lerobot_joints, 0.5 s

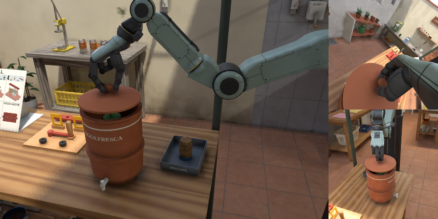R joints 6 60 76 4 -99 -4, 837 -52 356, 0 1 -100, 100 0 0, 22, tips 19 34 148, 31 75 150, 7 75 149, -14 51 68. Torso joints 581. Camera 666 775 681, -1 -89 -45, -100 2 -1
{"j1.pos": 6.4, "j2.pos": 60.4, "j3.pos": 75.6, "j4.pos": 4.0, "j5.pos": -99.2, "j6.pos": -4.1, "grip.pos": 19, "thumb_x.pos": 18.8, "thumb_y.pos": 34.0, "thumb_z.pos": 148.4, "index_x.pos": 30.6, "index_y.pos": 74.9, "index_z.pos": 150.1, "middle_x.pos": 6.6, "middle_y.pos": 74.8, "middle_z.pos": 149.4, "ring_x.pos": -13.5, "ring_y.pos": 51.3, "ring_z.pos": 67.8, "t1.pos": 580.7}

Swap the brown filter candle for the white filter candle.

{"j1.pos": 6.5, "j2.pos": 59.7, "j3.pos": 76.2, "j4.pos": 3.9, "j5.pos": -99.0, "j6.pos": -4.3, "grip.pos": 6, "thumb_x.pos": 23.3, "thumb_y.pos": 69.9, "thumb_z.pos": 134.5, "index_x.pos": 27.7, "index_y.pos": 55.4, "index_z.pos": 143.0, "middle_x.pos": 6.6, "middle_y.pos": 59.0, "middle_z.pos": 142.5, "ring_x.pos": -13.5, "ring_y.pos": 50.5, "ring_z.pos": 68.3, "t1.pos": 580.9}
